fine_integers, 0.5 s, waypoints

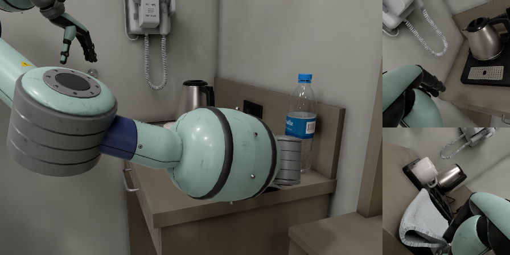R 420 -646 845, 57 3 -82, 63 62 46, 0, tips 15 35 125, 16 52 126, 7 44 63, -10 43 56. L 483 -84 1092, 0 0 -100, -100 0 0, 96, tips 15 12 123, 21 -106 124, 4 -106 125, -13 -107 122. Camera -191 -787 1135, 86 42 -27, 44 -90 0
42041,-64576,84519,11099,23350,3899,0,1505,3498,12502,1648,5170,12566,664,4440,6311,-986,4254,5612,48264,-8383,109200,-22219,22190,-4,9600,1502,1196,12309,2112,-10564,12425,397,-10617,12530,-1256,-10691,12154

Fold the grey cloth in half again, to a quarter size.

41533,-65340,84846,11091,23354,3902,0,1604,4989,12038,1852,3813,12077,666,4436,6328,-984,4262,5597,48243,-8395,109229,-22220,22185,-1,9600,1502,1196,12309,2112,-10564,12425,397,-10617,12531,-1257,-10691,12154
